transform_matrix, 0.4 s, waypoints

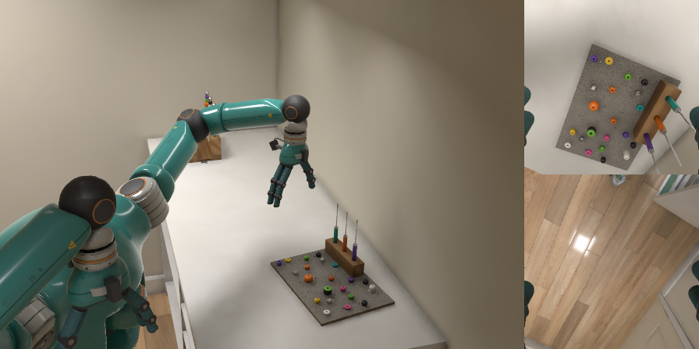R 279 -284 1166, -1 0 -100, 47 88 0, 126, tips 0 -75 146, 12 74 147, -12 74 147. L 380 529 1031, 0 -1 -100, 51 86 -1, 126, tips 0 75 145, 12 -74 147, -12 -74 147. Base. Camera 681 -895 1772, -24 87 -43, 96 26 0
right matrix: -0.882 0.471 -0.006 0.279 0.471 0.882 0.001 -0.284 0.006 -0.002 -1.000 1.166; gripper: 0.126; thumb: 0.000 -0.075 0.146; index: 0.012 0.074 0.147; middle: -0.012 0.074 0.147
left matrix: -0.859 0.512 -0.002 0.380 0.512 0.859 -0.012 0.529 -0.004 -0.012 -1.000 1.031; gripper: 0.126; thumb: 0.000 0.075 0.145; index: 0.012 -0.074 0.147; middle: -0.012 -0.074 0.147
base: 0.000 0.000 0.000

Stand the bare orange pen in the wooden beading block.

right matrix: -0.882 0.471 -0.007 0.279 0.471 0.882 0.001 -0.284 0.006 -0.003 -1.000 1.166
left matrix: -0.871 0.492 -0.003 0.380 0.492 0.871 -0.003 0.529 0.001 -0.004 -1.000 1.029
